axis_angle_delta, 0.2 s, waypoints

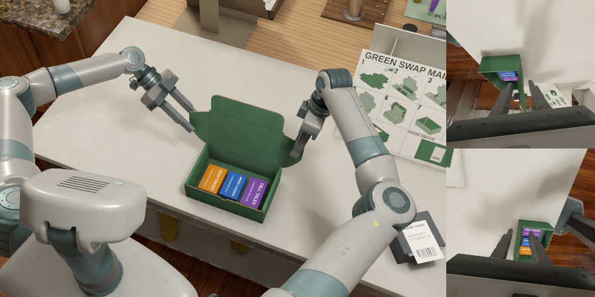R 706 -61 191, -14 19 -97, -98 -16 11, 44. L 653 257 155, 5 -75 -66, 98 16 -11, 44. Base. Camera -70 -306 1299, 49 31 -82, 52 -85 -1

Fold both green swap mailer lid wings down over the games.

right position: 0.0 0.0 -0.1; rotation: 0.02 -0.75 -0.66 0.8; gripper: 0.0
left position: 0.0 -0.1 0.0; rotation: 0.04 -0.40 0.91 0.1; gripper: 0.0
base: 0.0 0.1 0.0
